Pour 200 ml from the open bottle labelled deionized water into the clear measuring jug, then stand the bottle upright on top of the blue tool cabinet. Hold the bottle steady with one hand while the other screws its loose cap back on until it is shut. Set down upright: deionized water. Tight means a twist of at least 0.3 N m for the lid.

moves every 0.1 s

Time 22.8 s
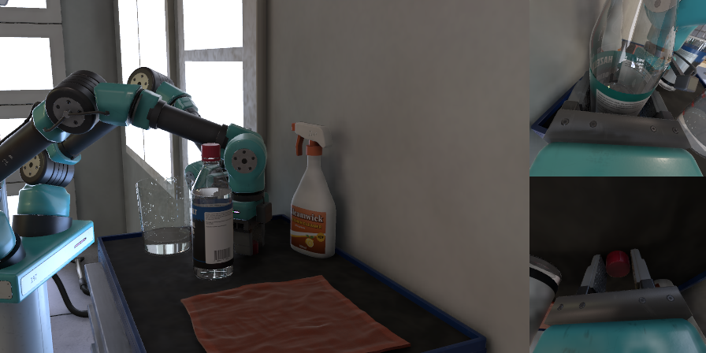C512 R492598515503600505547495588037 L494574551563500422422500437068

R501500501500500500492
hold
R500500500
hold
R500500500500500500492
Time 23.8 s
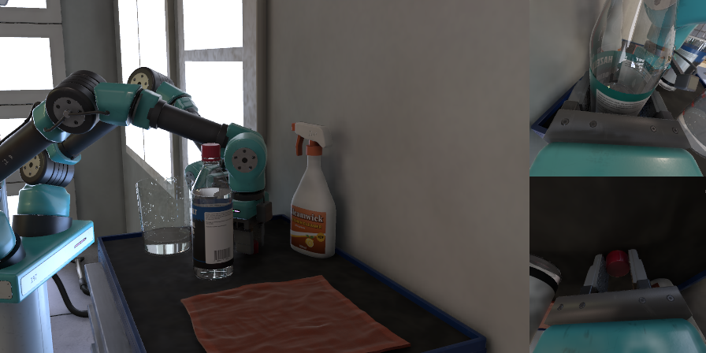C512 R492598515503600505547495588034 L494574551563500422422500437068

R500476501
R499466503499500501500
R499457506
R499451510
R499450514
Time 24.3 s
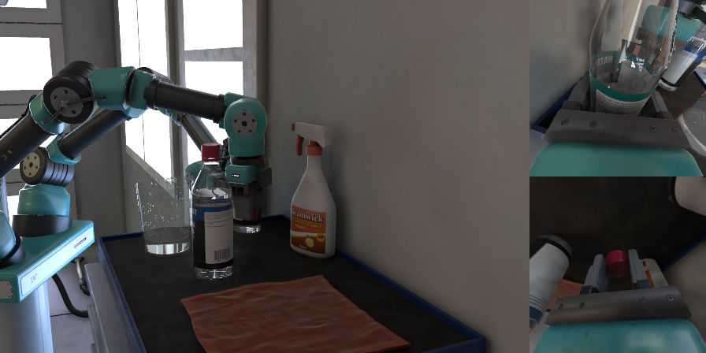C512 R492578517502600504547496588034 L494574551563500422422500437068

R498452518499500501500
R498451519
R498452519
R498452519499500501500
R498454520
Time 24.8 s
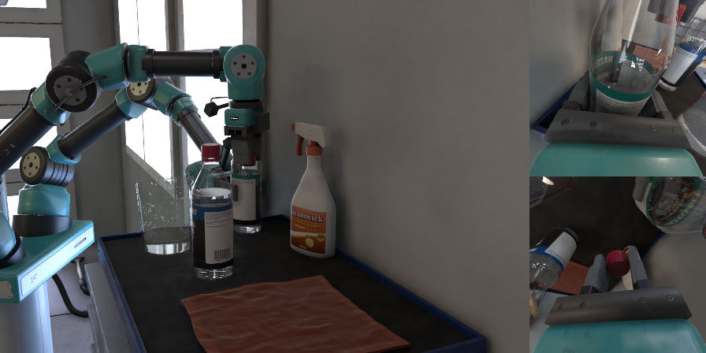C512 R491551527501600502547498588034 L494574551563500422422500437068

R498457523
R497464526499500500500
R497475531
R497485535499500501500
R497493535
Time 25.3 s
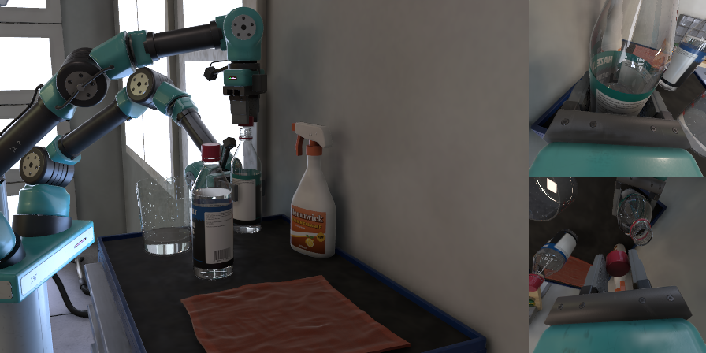C512 R490534543500600500547500588034 L494574551563500422422500437068

R497499529
R498501518
R499501511
R500501504
hold
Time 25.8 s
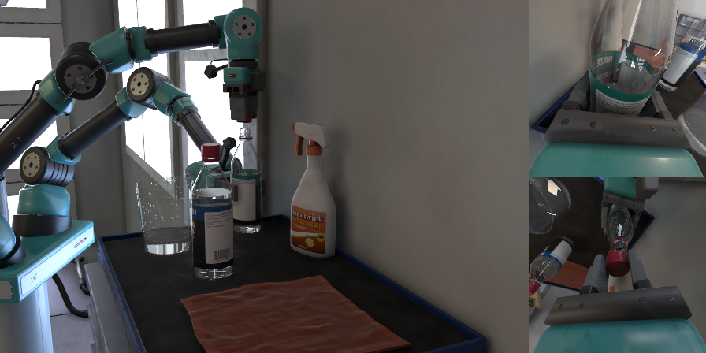C512 R489534552500600500547500588034 L494574551563500422422500437068

R501500500
hold
R500500500
hold
hold
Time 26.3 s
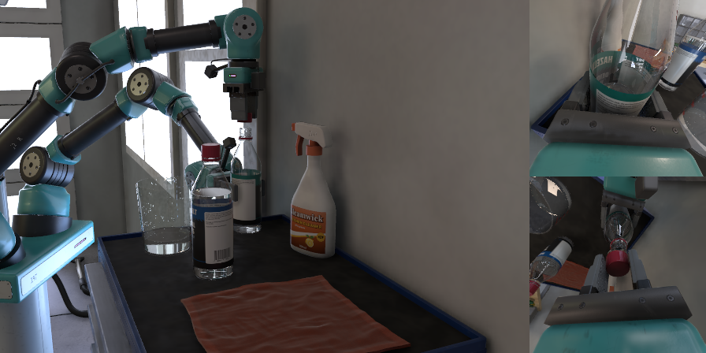C512 R489534552500600500547500588034 L494574551563500422422500437068

R500503500
R501506501
R501509501
R501511501
R501511500
